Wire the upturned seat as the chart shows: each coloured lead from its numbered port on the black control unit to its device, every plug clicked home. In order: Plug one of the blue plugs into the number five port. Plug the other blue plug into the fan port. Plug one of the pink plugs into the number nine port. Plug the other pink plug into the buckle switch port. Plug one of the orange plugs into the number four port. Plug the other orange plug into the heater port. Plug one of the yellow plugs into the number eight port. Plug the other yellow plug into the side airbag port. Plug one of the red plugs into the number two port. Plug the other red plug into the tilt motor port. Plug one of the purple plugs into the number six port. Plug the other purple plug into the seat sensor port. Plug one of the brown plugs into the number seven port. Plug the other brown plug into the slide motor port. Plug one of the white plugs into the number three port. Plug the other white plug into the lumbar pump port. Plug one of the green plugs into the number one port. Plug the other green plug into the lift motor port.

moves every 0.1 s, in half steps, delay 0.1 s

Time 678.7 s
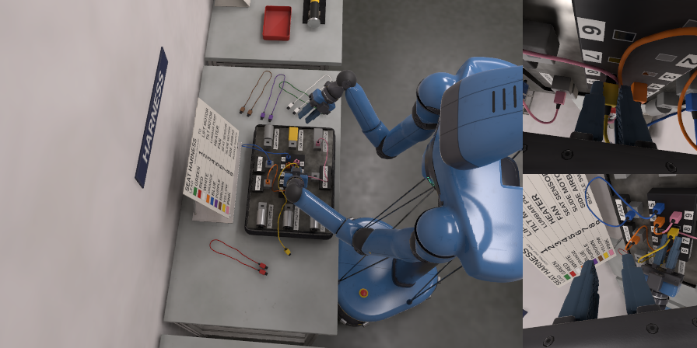C566 R526908490433568471574565482028e610918463 L521959458506569572401499510017e579911366

hold
hold
L502500498
hold
hold
hold
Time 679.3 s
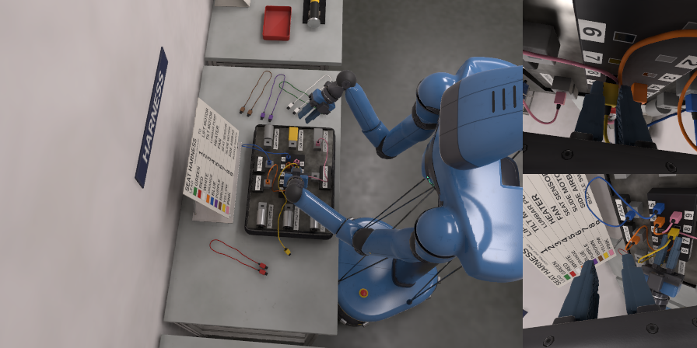C566 R526908490433568471574565482028e610918463 L521959458506569572401499510017e579911366

L498504500
L498508500
L498512500
L500518500
L500528500
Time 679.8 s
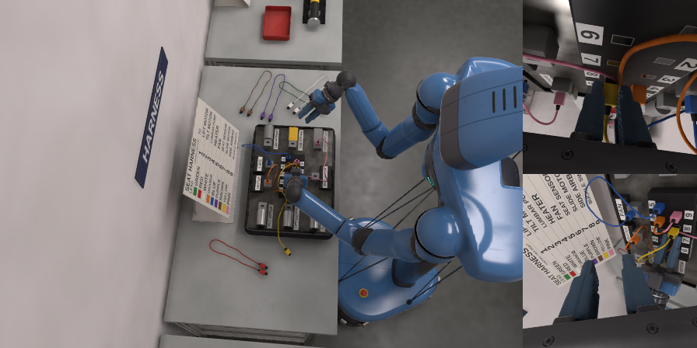C566 R527908490433568471574565482028e610918463 L521960458507569572401499510017e579911366

L498536500
L498532502
hold
hold
hold
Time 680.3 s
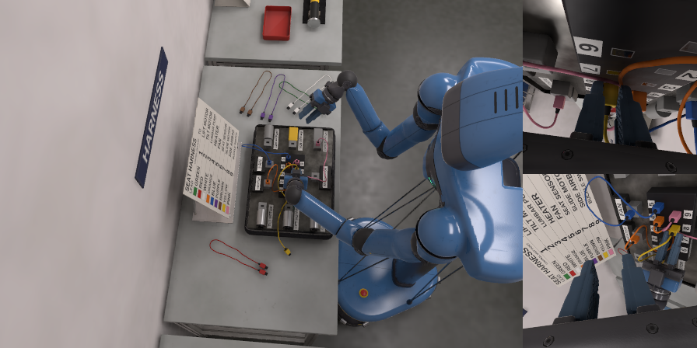C566 R527908490433568471574565482028e610918463 L521962458507568573401499510017e578911366

hold
L498522498
L497524496
hold
L496524501
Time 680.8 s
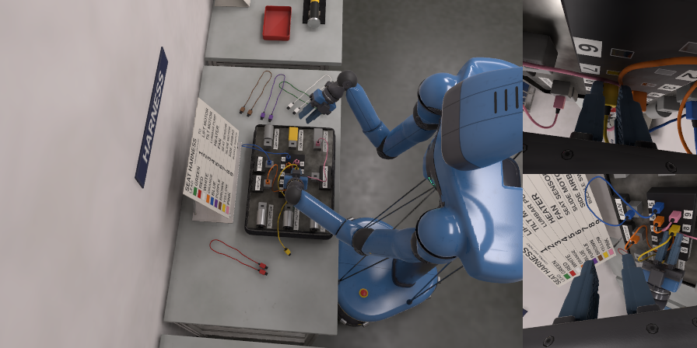C566 R527907490433568471574565482028e610918463 L521962458507568573401499510017e578911366

L496524503
L499524504
L500524502
L500524498
hold
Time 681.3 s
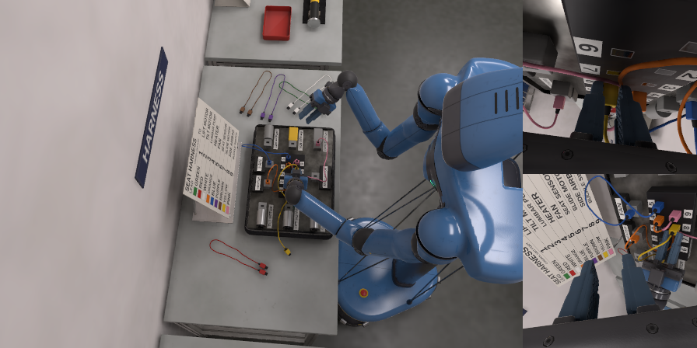C566 R527907489433568471574565482028e610918463 L521962458506568573401499510017e579911366

L498524498
hold
hold
hold
L498512498
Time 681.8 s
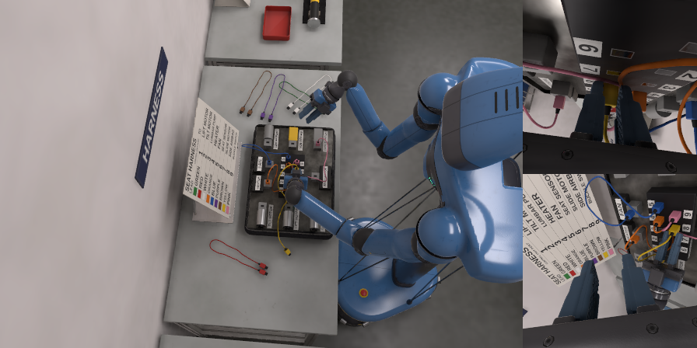C566 R527907490433568471574565482028e610918463 L521962458507568573401499510017e578911366

L498502498496500501510
L498500498496500501507
hold
hold
hold
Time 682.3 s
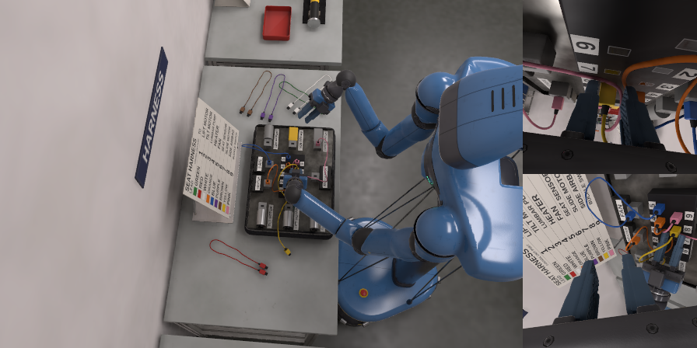C566 R526908490433568471574565482028e609918463 L520962458507569572401499510026e579911366

L502500500
L500500502496500501500
L499500504484498501500
L499500506470498501500
L501500506464498502500
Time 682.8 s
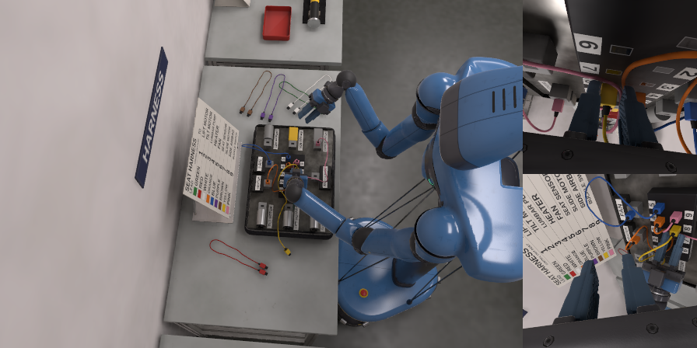C566 R526908490433568471574565482028e609918463 L521962458505575566400499509024e578910369

L501498506468496502500
L503498504480498502500
hold
hold
L500500498500500500476
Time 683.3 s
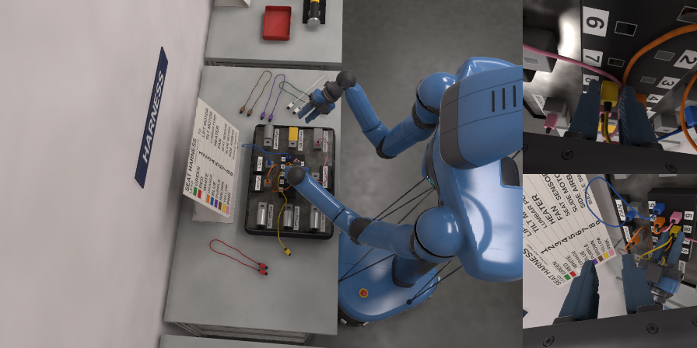C566 R526908490433568471574565482028e609918463 L521962459503587550400499508024e576908374

hold
hold
hold
hold
hold
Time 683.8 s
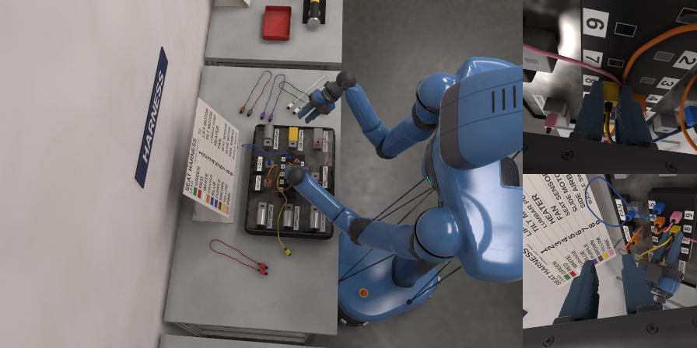C566 R526908490433568471574565482028e609918463 L521962458503587550400499508017e576908374

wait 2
L500500500500500502500
L500502500
L500512500498500502500
L500522500
L500522500
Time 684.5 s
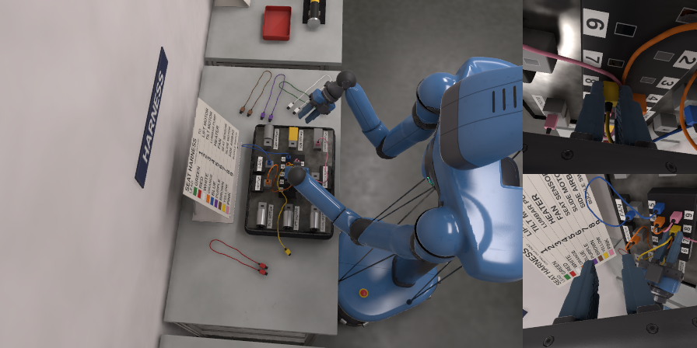C566 R527908490433568471574565482028e610918463 L521962458502587550400498508017e576908373

hold
L500522500498500498500
hold
L500520500
L500510500
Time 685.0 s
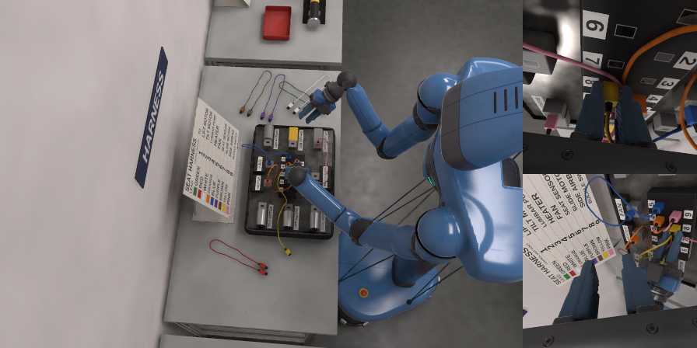C566 R527908490433568471574565482028e610918463 L521962458502586551400497508017e576908373

L500502500498500500510
L500500500498500500507
hold
hold
hold
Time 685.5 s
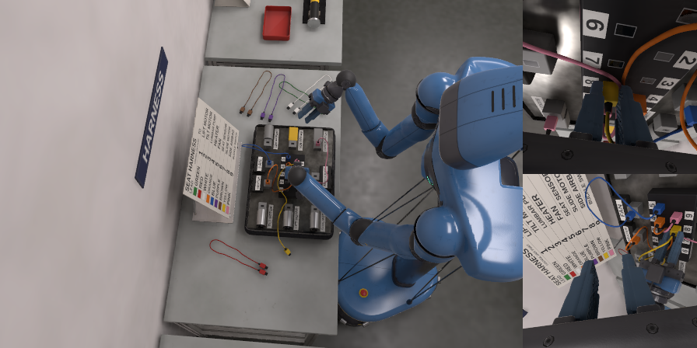C566 R526908490433568471574565482028e609918463 L521962458502587550400497508024e577908373

hold
L500496498
L500470488
L499440474
L499414458
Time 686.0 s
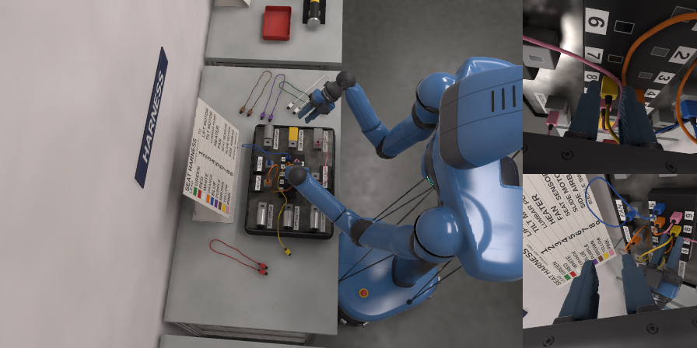C566 R526908490433568471574565482028e609918463 L521955456502587550400497508024e578909371

L496402444498502502540
L492416422489506508540
L489442402480512514540
L484480385475514519540
L480512376469514520540
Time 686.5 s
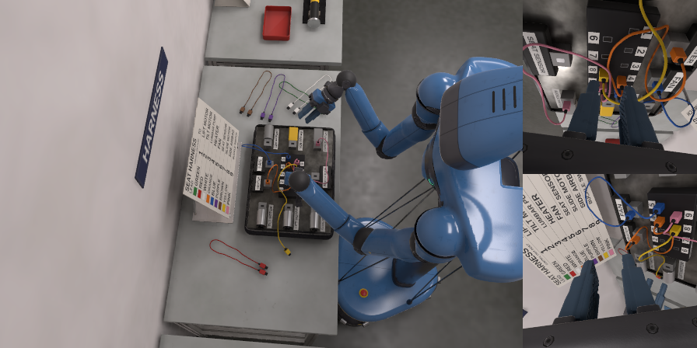C566 R526908490433568471574565482028e609918463 L518937432495592539402488516040e580912364

L480524374465514518531
L479526372463512519500
L479528372460508513500
L479532372459506507500
L480540376460504503500
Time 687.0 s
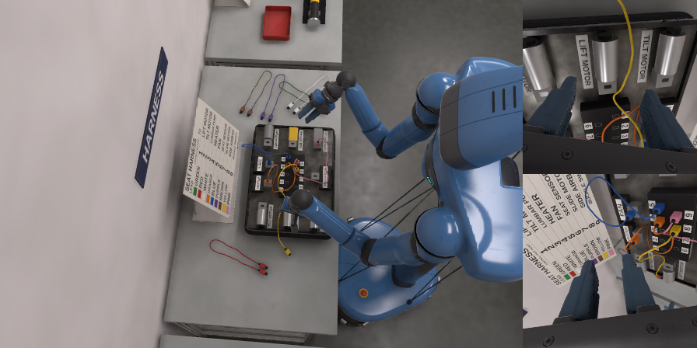C566 R526908490433568471574565482028e609918463 L512945397485599507406483531071e585916356

L482548385465500498500
L488556419472500489500
L494556456478500481500
L499534482488500488500
L499510496495500497500
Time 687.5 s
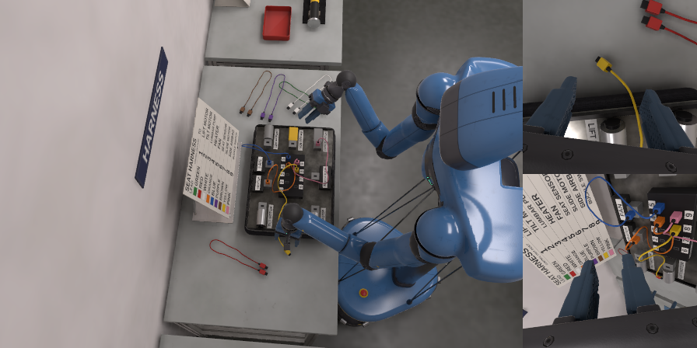C566 R526908490433568471574565482028e610918463 L509957379494599485406499533071e583915354

L502500500
hold
hold
hold
L498482488505480507484
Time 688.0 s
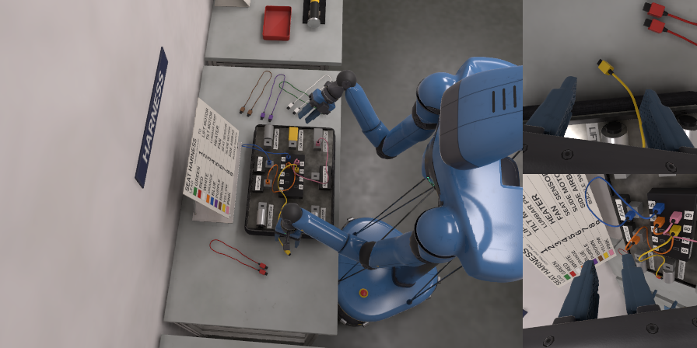C566 R526908490433568471574565482028e610918463 L509958379494599484406499533071e584915354

L498464478513460514500
L499454472518446519500
L501452469520434521500
L501452469524430522500
L501454469526430522500
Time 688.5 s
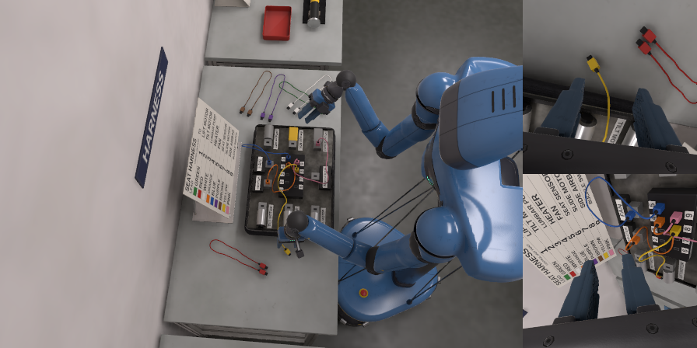C566 R526908490433568471574565482028e609918463 L509946372481598495404481479055e590918349

L499454470528430519500
L498456468527434517500
L499474470523448514500
L499492474516462511500
L501500484509480506500
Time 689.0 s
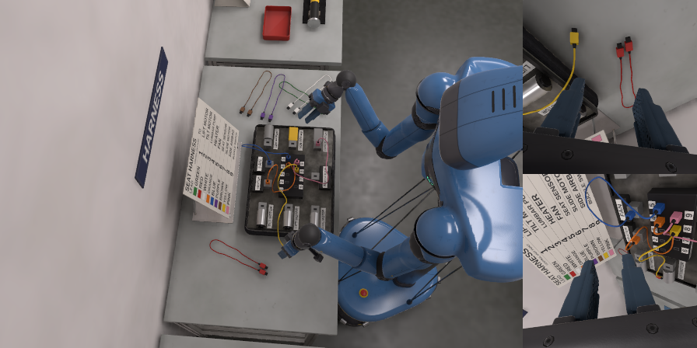C566 R526908490433568471574565482028e609918463 L509937363467594503434479428055e597919345

hold
hold
hold
hold
B499499500
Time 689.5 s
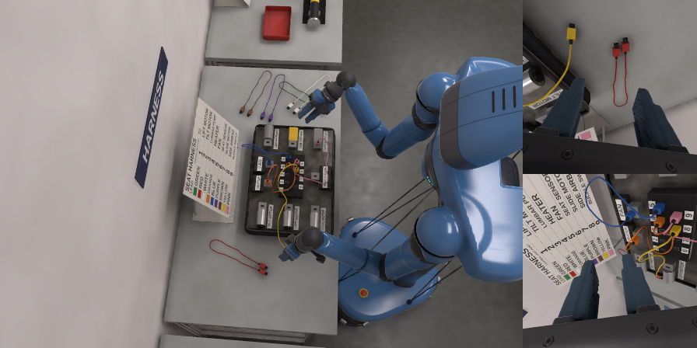C566 R526908490433568471574565482028e609918463 L509937363466594503436479426055e598919344

B500492500
B502479500
B503468501
B502466501
B502474500
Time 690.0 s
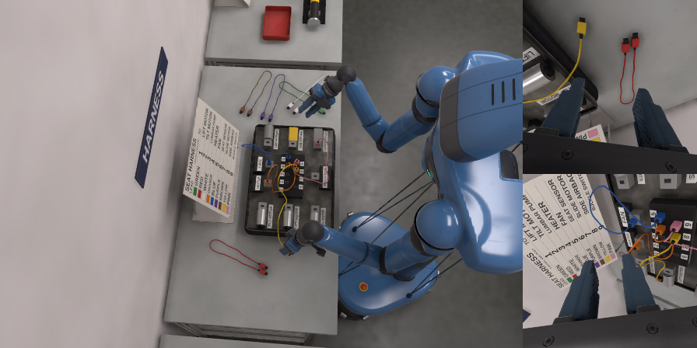C566 R527908501433568471574565482028e610918474 L510937374466594504436479426055e599919356

B501487500
L500500486
hold
hold
hold
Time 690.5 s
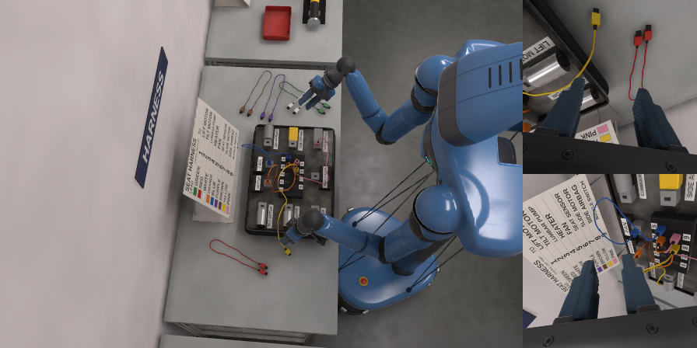C566 R527907503433569471574565482028e610918478 L510937376466594504436480426055e599919359

hold
hold
hold
hold
hold
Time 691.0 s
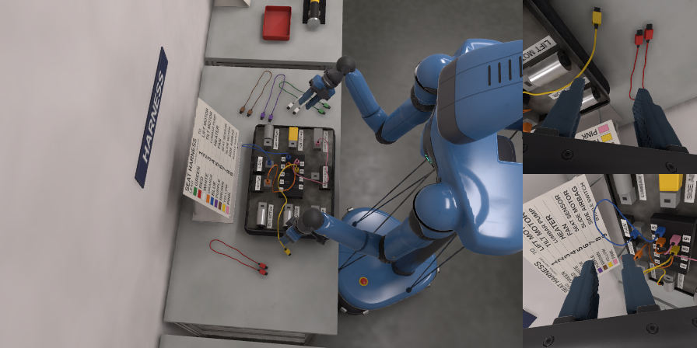C566 R527908506433568471574565481028e610918478 L510937379466594503436479426055e599919360

L500538490498500488482 B500500500
L501578494496500476500
L500608500491500463500
L500620500488500455500
L500608498491500463500
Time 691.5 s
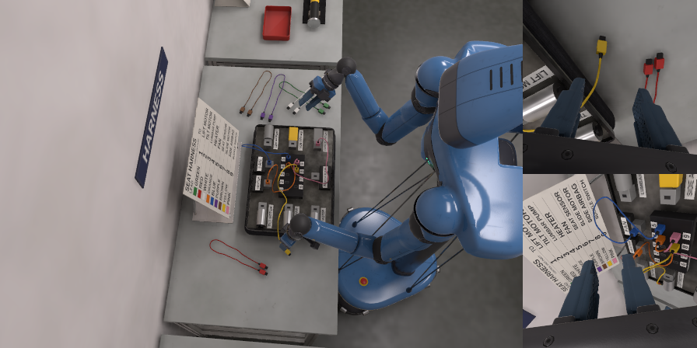C566 R527908505433568471574565482028e611918478 L510959377492600497432492427043e591918361

L501586496496500476500
L503548495
L504512497500500498500
L504498499
hold
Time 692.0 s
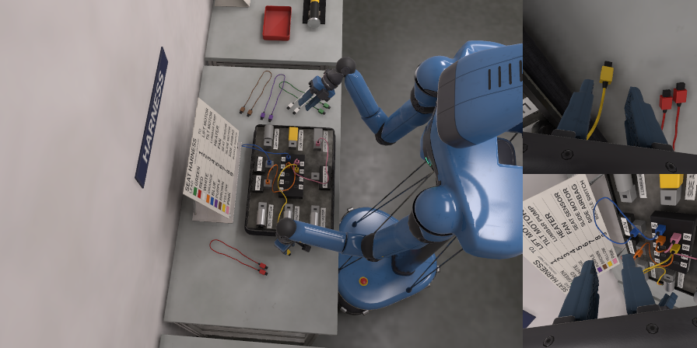C566 R527908505433568471574565482028e610918478 L510971376503600495432498427037e587917362

hold
hold
L496500501
hold
hold
